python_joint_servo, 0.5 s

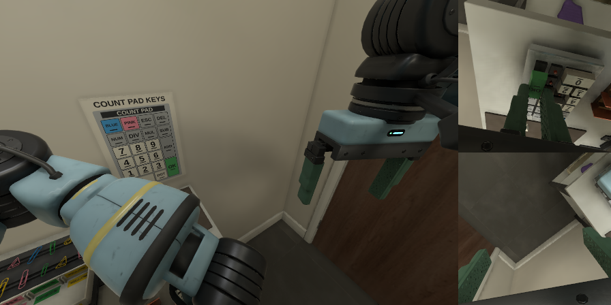R joints 143 45 -71 115 -59 113 -100, 385 -197 305, 0 0 -100, 0 100 0, 110. L joints 135 6 -105 123 -99 89 -36, 377 18 61, 34 18 -93, -46 89 0, 15. Torso joints 345. Base. Camera 225 -8 472, 87 -8 -49, -9 -100 0
right.servo_j([2.496, 0.777, -1.236, 2.012, -1.033, 1.966, -1.749])
right.gripper.move(0.110)
left.servo_j([2.362, 0.110, -1.833, 2.152, -1.725, 1.557, -0.624])
left.gripper.move(0.015)
torso.move(0.345)
base.move(0.000, 0.000, 0.000)

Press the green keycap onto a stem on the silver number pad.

left.servo_j([2.341, 0.108, -1.855, 2.157, -1.754, 1.547, -0.611])
left.gripper.move(0.012)
